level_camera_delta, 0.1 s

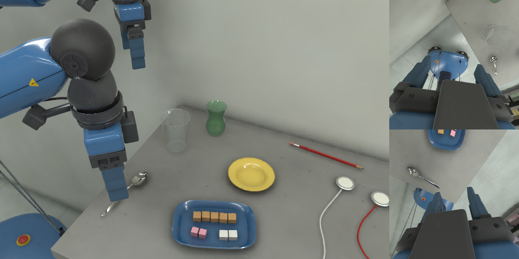R -125 419 397, 4 100 0, 25 -1 -97, 54. L -142 379 756, 0 100 0, 34 0 -94, 94. Camera 589, 0 63 78, 100 0 0

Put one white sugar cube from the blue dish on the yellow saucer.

R549491501501510501471 L501501500500500500500
